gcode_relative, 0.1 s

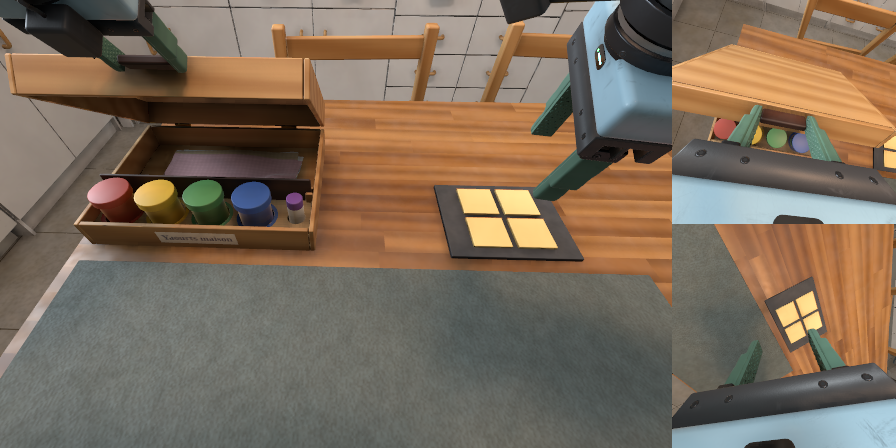R 482 -205 213, 30 -6 -95, 93 -20 31, 65. L 594 208 258, 62 -2 -79, -4 -100 0, 60. Base. Head 0 50. Camera 236 0 402, 64 0 -77, 0 -100 0

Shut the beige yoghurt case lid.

T2 G91 G1 X-6.1 Y0.0 Z-7.0 A0.0 B0.0 C0.0 S49.8
